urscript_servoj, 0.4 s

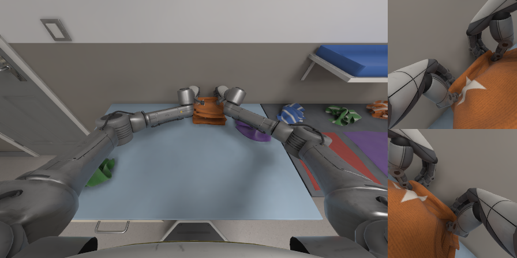R joints 53 36 -58 75 15 -37 56, 860 -155 827, 41 8 -91, 88 24 42, 18, tips 16 36 132, 24 70 135, 7 70 135, -11 69 131. L joints 65 22 -72 66 10 -43 74, 857 -16 828, 41 -7 -91, -88 24 -41, 18, tips 16 -36 133, 25 -70 135, 6 -69 135, -12 -69 132. Torso joints 643. Base. Head 0 48. Camera 135 -1 1340, 67 0 -75, 0 -100 0
servoj([0.9263, 0.6294, -1.0078, 1.3171, 0.2656, -0.6433, 0.9789]) # right
rq_move(212) # right
set_thumb([0.016, 0.036, 0.132]) # right
set_index([0.024, 0.070, 0.135]) # right
set_middle([0.007, 0.070, 0.135]) # right
set_ring([-0.011, 0.069, 0.131]) # right
servoj([1.1276, 0.3759, -1.2590, 1.1467, 0.1664, -0.7536, 1.2828]) # left
rq_move(212) # left
set_thumb([0.016, -0.036, 0.133]) # left
set_index([0.025, -0.070, 0.135]) # left
set_middle([0.006, -0.069, 0.135]) # left
set_ring([-0.012, -0.069, 0.132]) # left
set_torso([0.643])
set_base([0.000, 0.000, 0.0000])
set_head([-0.0012, 0.8371])

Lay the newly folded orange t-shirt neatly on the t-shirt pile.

servoj([0.9251, 0.6276, -1.0096, 1.3136, 0.2658, -0.6420, 0.9778]) # right
rq_move(255) # right
set_thumb([0.018, 0.061, 0.124]) # right
set_index([0.023, 0.057, 0.130]) # right
set_middle([0.007, 0.063, 0.133]) # right
set_ring([-0.011, 0.067, 0.132]) # right
servoj([1.1251, 0.3747, -1.2605, 1.1437, 0.1660, -0.7513, 1.2831]) # left
rq_move(241) # left
set_thumb([0.017, -0.047, 0.130]) # left
set_index([0.024, -0.061, 0.133]) # left
set_middle([0.006, -0.065, 0.134]) # left
set_ring([-0.012, -0.065, 0.132]) # left
